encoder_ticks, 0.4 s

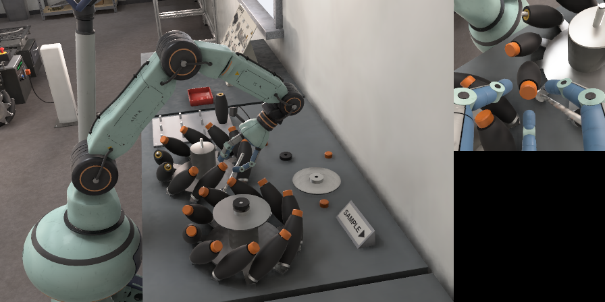R joints -12 28 89 4 98 -23, 327 103 129, -72 -5 -69, 55 56 -62, 49, tips 0 -34 147, 27 16 146, -28 16 147. Torso joints 169. Base. Camera 273 -1148 895, 3 86 -51, 99 -8 -7
1906,2364,3066,2098,3165,1781,49,0,-34,147,27,16,146,-28,16,147,169,0,0,2048

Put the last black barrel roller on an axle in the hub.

1851,2289,3047,2071,3154,1724,57,0,-37,147,32,18,146,-32,18,147,169,0,0,2048
